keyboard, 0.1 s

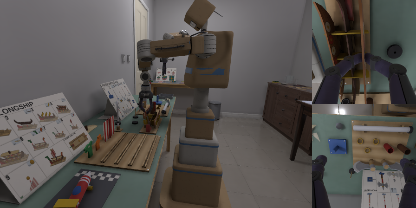R 75 109 1529, 0 100 0, -18 0 -98, 126, tips 0 -74 146, 0 74 147. L -60 329 1067, 2 100 0, -98 2 18, 0, tips 0 6 145, 0 -6 146. Base. Camera 423, 0 25 97, 100 -2 0

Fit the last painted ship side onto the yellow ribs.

L> d1 f1
